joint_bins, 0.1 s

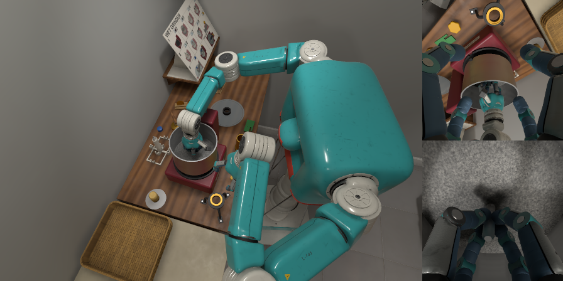R joints 77 23 -73 76 79 -84 60, 495 -44 1014, 4 2 -100, 99 14 4, 4, tips 0 -12 122, 7 0 122, 0 6 122, -11 0 123. L joints 82 56 -48 135 95 -99 -3, 333 150 1218, 24 -11 -96, 18 98 -7, 79, tips 0 47 123, 46 0 123, 0 -46 123, -46 0 123. Torso joints 579. Base. Camera 349 434 1885, 7 -52 -85, -100 -5 -5

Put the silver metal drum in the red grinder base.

127 128 125 126 128 131 127 0 128 128 128 128 128 128 128 128 128 128 128 128 128 128 128 128 128 128 128 160 128 128 128 128 128 128 128 128 128 128 128 128 128 128 128 128
